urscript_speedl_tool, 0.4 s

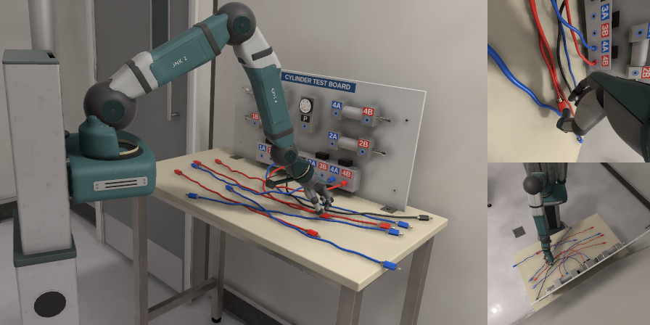R 268 529 1201, 46 83 -33, 50 6 86, 10, tips 17 29 106, 18 65 107, 6 43 73. Base. Camera 1396, 2 31 95, 100 -5 0

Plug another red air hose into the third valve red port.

speedl(in_tool([0.014, 0.002, 0.022, 0.00, 0.00, 0.00]), a=5)
rq_move(222)
set_thumb([0.000, -0.003, 0.002])
set_index([0.000, 0.003, 0.002])
set_middle([0.000, 0.000, 0.000])
set_base([0.000, 0.000, 0.000])
